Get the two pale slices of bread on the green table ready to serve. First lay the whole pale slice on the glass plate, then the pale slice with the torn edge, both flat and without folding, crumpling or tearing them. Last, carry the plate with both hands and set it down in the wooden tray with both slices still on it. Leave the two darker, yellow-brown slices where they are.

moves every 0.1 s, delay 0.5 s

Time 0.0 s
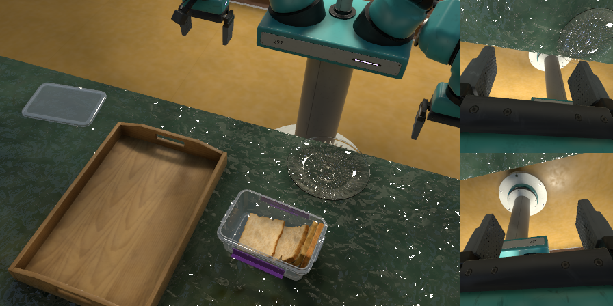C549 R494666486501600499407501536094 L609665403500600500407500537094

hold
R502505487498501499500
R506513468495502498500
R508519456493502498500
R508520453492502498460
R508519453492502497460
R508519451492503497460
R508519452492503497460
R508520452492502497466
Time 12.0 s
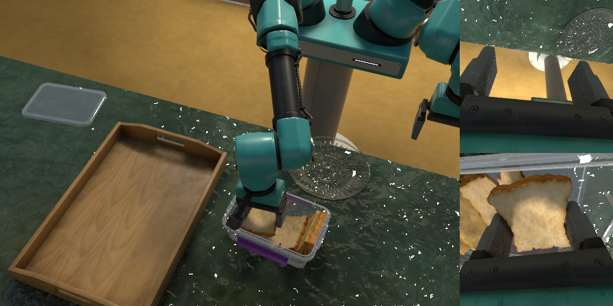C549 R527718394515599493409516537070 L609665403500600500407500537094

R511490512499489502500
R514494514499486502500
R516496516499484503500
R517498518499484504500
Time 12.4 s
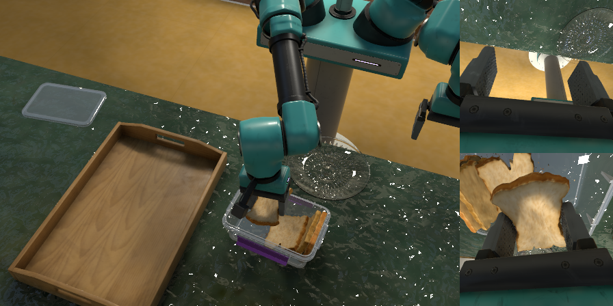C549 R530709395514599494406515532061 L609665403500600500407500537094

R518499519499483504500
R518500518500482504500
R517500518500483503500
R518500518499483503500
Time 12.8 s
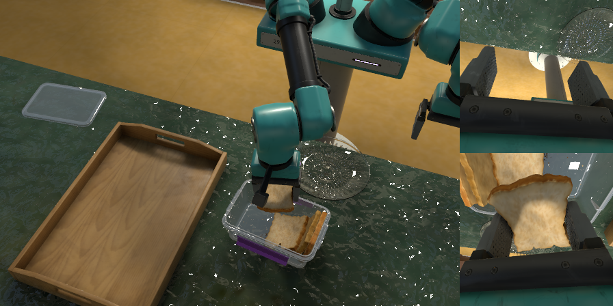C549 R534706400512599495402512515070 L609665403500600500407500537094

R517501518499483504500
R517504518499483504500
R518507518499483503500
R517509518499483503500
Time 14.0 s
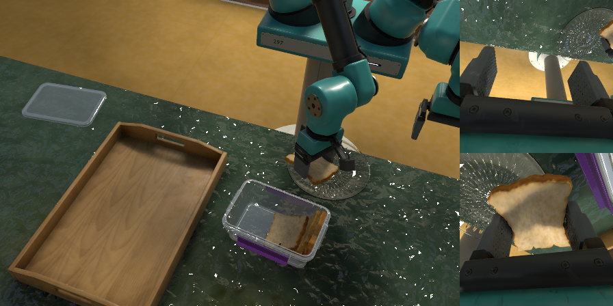C549 R559714425497600494422494438070 L609665403500600500407500537094

hold
hold
R500500500
R500501500
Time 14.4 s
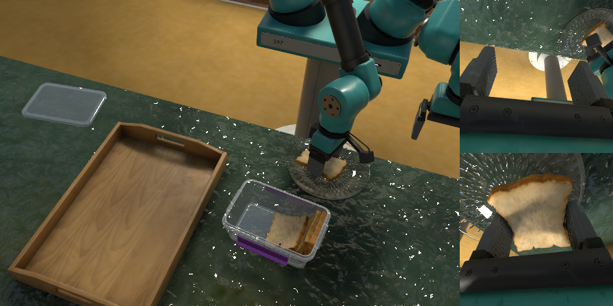C549 R565720431494599491438489422070 L609665403500600500407500537094

R500508500
R500516500
R499519500
R499517500
R500514500500499500500
R501511500500499500516
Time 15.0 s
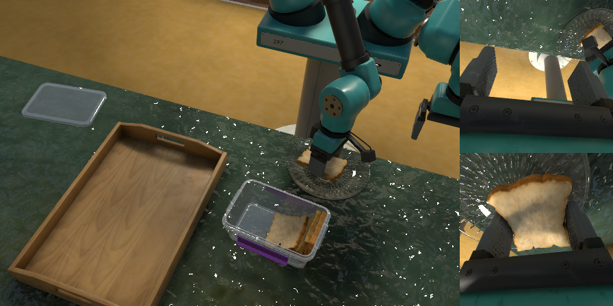C549 R565721432494599491438489422070 L609665403500600500407500537094

R500506500
hold
hold
hold
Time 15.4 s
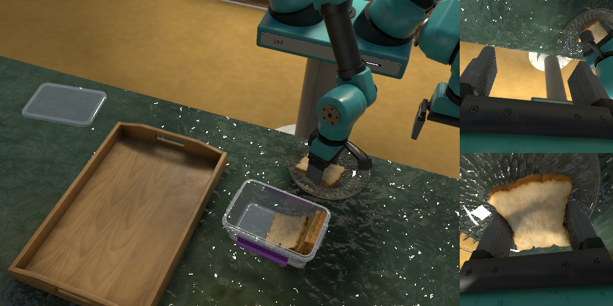C549 R565728432494599491438490423070 L609665403500600500407500537094

hold
R500488500
R500475500
R498469499500503500500
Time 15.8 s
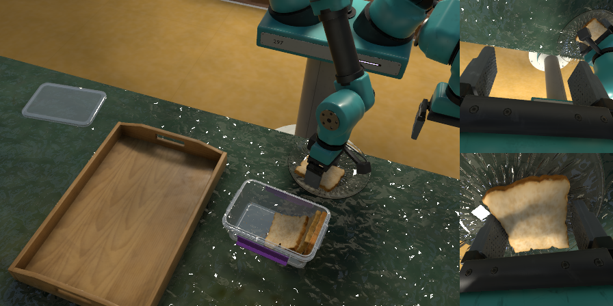C549 R565731432494599492438490422086 L609665403500600500407500537094

R497473498500506500478
R494476495500509499500
R492480494500512499500
R490482493500514499500
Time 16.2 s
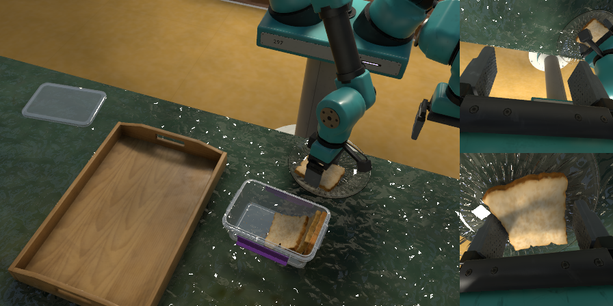C549 R565727432494599491438490422086 L609665403500600500407500537094

R490484492501516499500
R488485491501517499500
R488487490500518499500
R489489491500518498500
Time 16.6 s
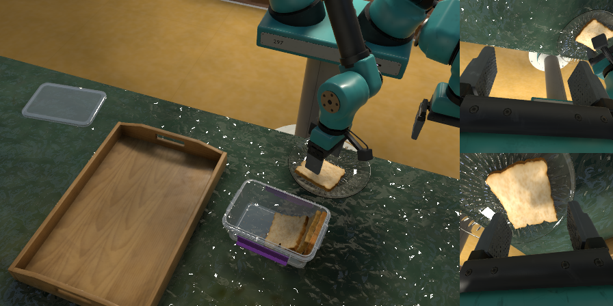C549 R563715430494600492428490431064 L609665403500600500407500537094

R489490491500517498500
R488492490501517499500
R489493490501518499500
R489494491500518499500
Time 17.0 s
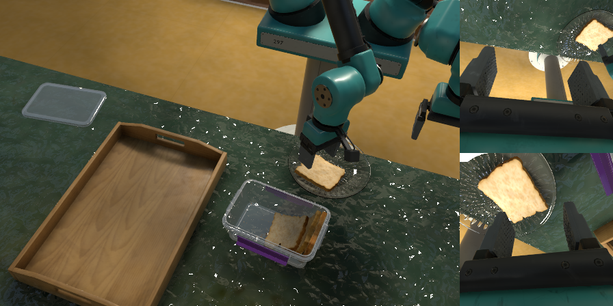C549 R558708426494600494413492452064 L609665403500600500407500537094

R489495491500518499500
R489496490500518498500
R489496491500517498500
R488496491501517499500
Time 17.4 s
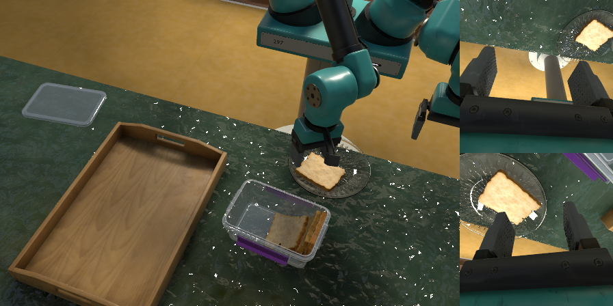C549 R553705422496600496404495473064 L609665403500600500407500537094

R489495490501518499500
R489496491500518499500
R489496491500518499500
R489496491500517498500
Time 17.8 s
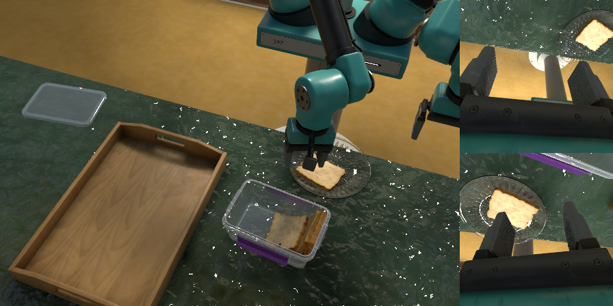C549 R548702418498600498400498504064 L609665403500600500407500537094

R489496491500516498500
R493498494500510499500
hold
R500500500
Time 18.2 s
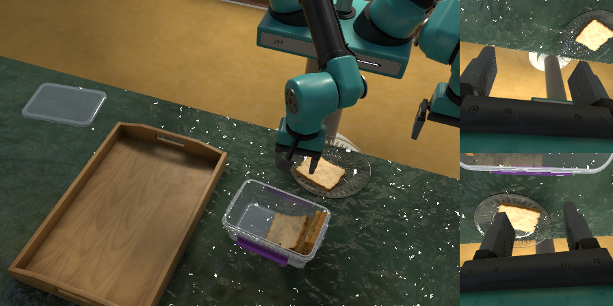C549 R543700414499600499405499531064 L609665403500600500407500537094

hold
R500501497500499500460
R498507483499498497460
R496515469497497494460
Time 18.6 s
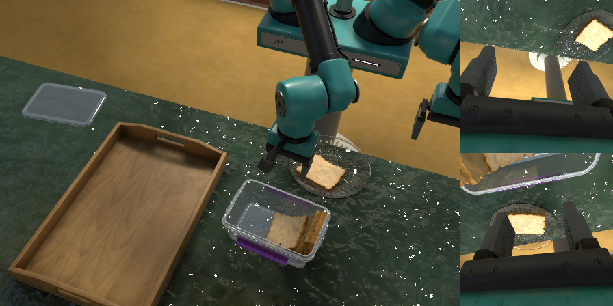C549 R540699411501600499411501546064 L609665403500600500407500537094

R496518464496496493462
R496517464497496493500
R497519469497497493500
R499523475497497493500
R502526484497498494500
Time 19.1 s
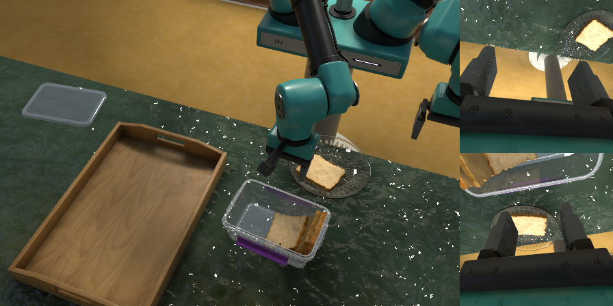C549 R539701406504600498410504544047 L609665403500600500407500537094

R503530492497499494500
R502529497498500496500
R502526499
R501520500500500501500
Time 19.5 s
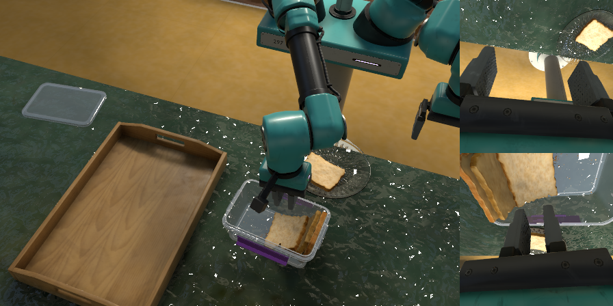C549 R538709392515599494409516538013 L609665403500600500407500537094

R498515500500500503500
R498512501502500505500
R498510501503501506500
R497507501502501507500
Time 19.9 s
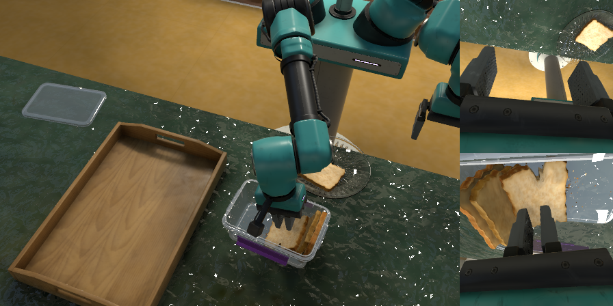C549 R539722389522597491410523536014 L609665403500600500407500537094

R497507501502500506500
R496505502502500505500
R493505504502501505500
R489504505502502504500
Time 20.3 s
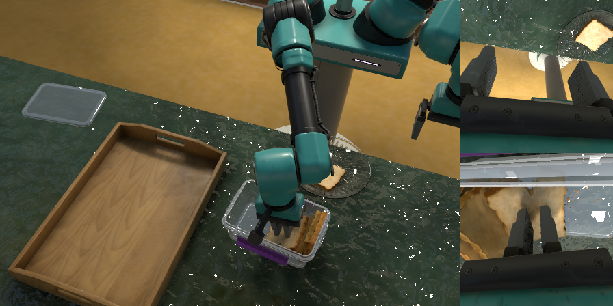C549 R538728389516598493409518537014 L609665403500600500407500537094

R487503506502503503500
R486502507501503502500
R486503507501503502500
R485503507501503502500
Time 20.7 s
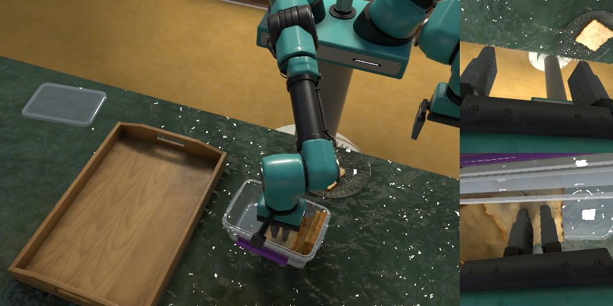C549 R536730390508600496408509538013 L609665403500600500407500537094

R486503507501503502500
R490498504501502502500
R496491499
R501486495
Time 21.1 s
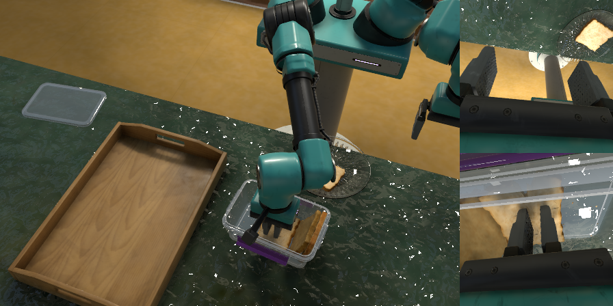C549 R531731392504600498409504542013 L609665403500600500407500537094

R504483494500501500540
R503488496500501500540
R501495498500500500540
R500500500501500500540
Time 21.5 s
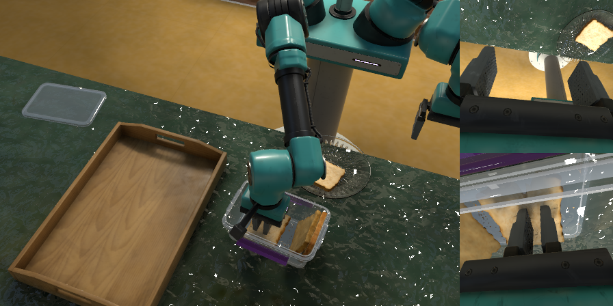C549 R527731394501600499411501545014 L609665403500600500407500537094

R500500500500500500540
R500500500500500500540
R500500500500500500539
hold
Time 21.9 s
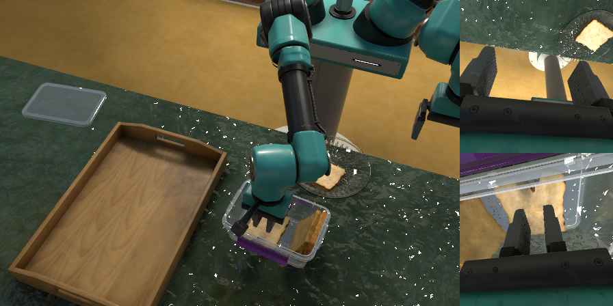C549 R527724392501600499411501546030 L609665403500600500407500537094

hold
hold
hold
hold
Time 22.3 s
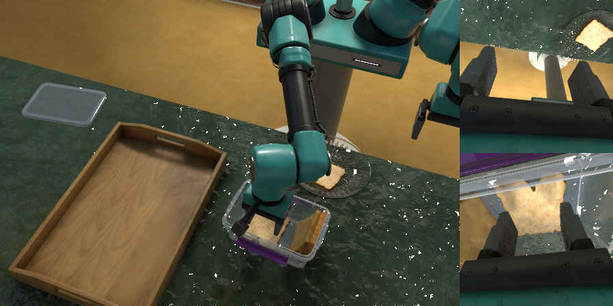C549 R527724392501600500411501546061 L609665403500600500407500537094

hold
hold
R500506497500501500500
R500511496500502500500
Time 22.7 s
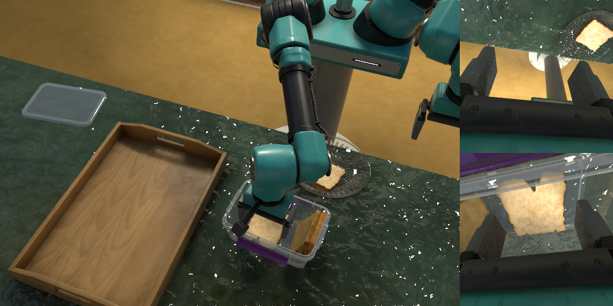C549 R527724392501600499411501546091 L609665403500600500407500537094

R501514497
R500510497500501500500
R500511498
R500510499
R501509500
R501509500
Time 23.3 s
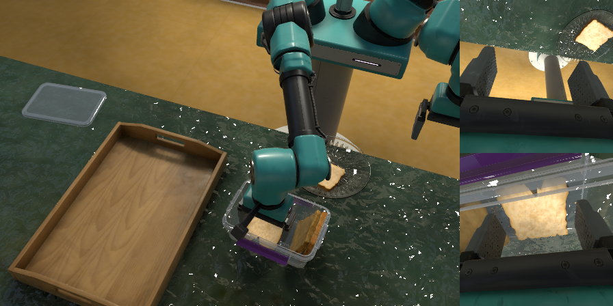C549 R528728391501600500412501547091 L609665403500600500407500537094

hold
R500504500500500500473
hold
hold
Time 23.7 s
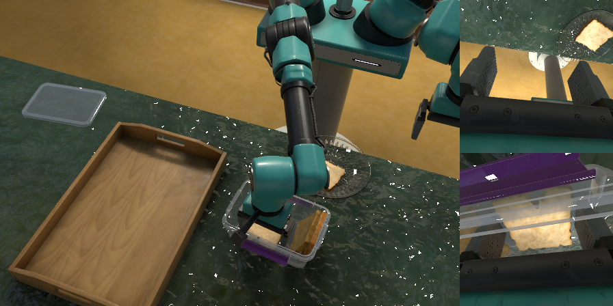C549 R528732390501600500412501548091 L609665403500600500407500537094

hold
hold
hold
hold
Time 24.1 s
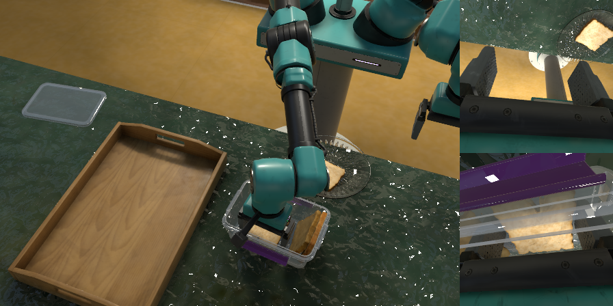C549 R528733390501600499412501548091 L609665403500600500407500537094

hold
R501499500
R501493500
R500485500
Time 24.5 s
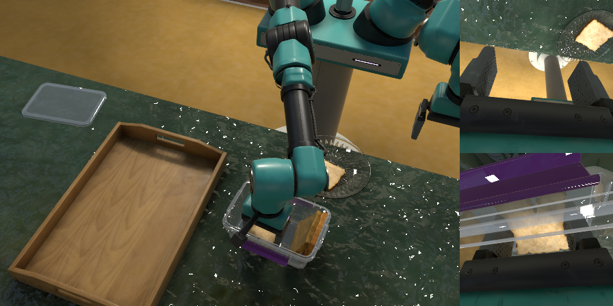C549 R528733390501600499412501548064 L609665403500600500407500537094

R499481500
R500479500
R500478500
R500476500
R500475501
R500475501
